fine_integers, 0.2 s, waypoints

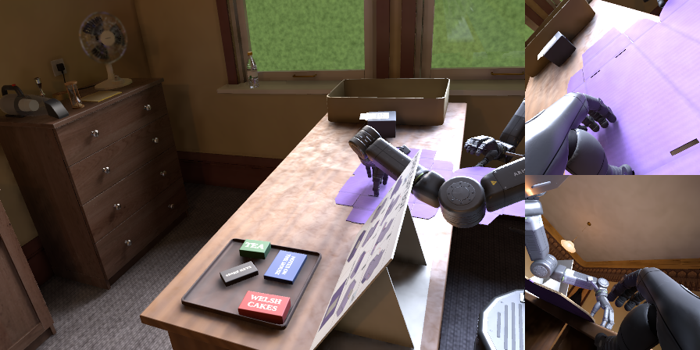R 322 -172 790, 40 88 -26, 10 24 97, 46, tips 15 16 124, 21 78 125, 4 78 126, -12 79 122, -28 80 109. L 582 106 796, 1 -2 -100, 1 100 -2, 61, tips 15 -9 124, 21 -85 125, 4 -85 125, -12 -86 122, -28 -88 109. Base. Camera 305 1293 1446, 46 -78 -43, -88 -45 -12
32201,-17184,79037,4826,22521,17307,4631,1521,1632,12411,2101,7761,12536,405,7765,12581,-1242,7855,12172,-2754,8034,10926,58189,10616,79630,178,31304,-353,6142,1452,-857,12364,2106,-8497,12532,432,-8500,12492,-1240,-8617,12157,-2797,-8822,10880,0,0,0

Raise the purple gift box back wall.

32614,-13602,80037,4854,22514,17302,4659,1499,1603,12391,2097,7775,12507,404,7751,12488,-1243,7804,12171,-2749,8020,10927,58161,10611,78644,167,31435,-48,6364,1410,-895,12354,2087,-8724,12516,412,-8777,12587,-1244,-8620,12157,-2756,-8873,10909,-13,4,-2
